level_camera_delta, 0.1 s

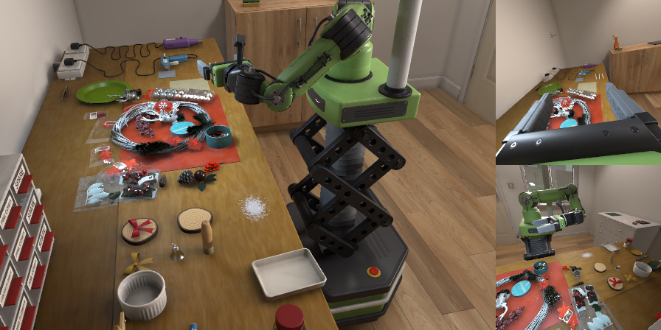R -88 440 1142, -37 9 92, 93 1 37, 94. Camera 708, -1 56 83, 100 2 0

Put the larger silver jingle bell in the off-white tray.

R500507500487504504487
